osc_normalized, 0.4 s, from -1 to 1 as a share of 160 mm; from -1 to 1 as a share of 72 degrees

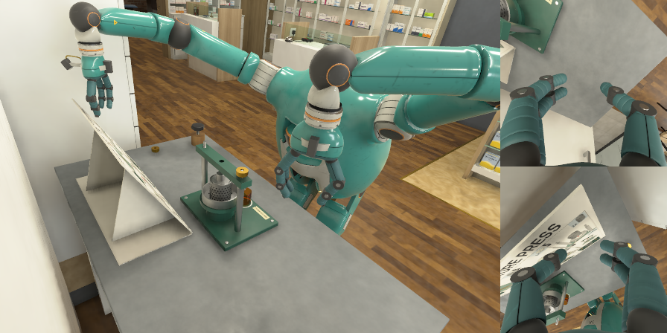R 587 -429 244, 1 1 -100, -68 -73 -1, 49, tips 0 -34 146, 12 32 146, -12 33 147. L 492 218 251, 1 -1 -100, -34 94 -1, 49, tips 0 34 146, 12 -32 147, -12 -33 147. Base. Camera 931 445 590, -65 -55 -52, -68 73 8

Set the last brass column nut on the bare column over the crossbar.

[0.000, 0.000, 0.000, 0.000, 0.000, 0.000, 0.21, 0.000, 0.000, 0.000, 0.000, 0.000, 0.000, 0.000, 0.000, 0.000, 0.000, 0.000, 0.000, 0.000, 0.000, 0.000, 0.21, 0.000, 0.000, 0.000, 0.000, 0.000, 0.000, 0.000, 0.000, 0.000, -0.021, 0.078, -0.035]
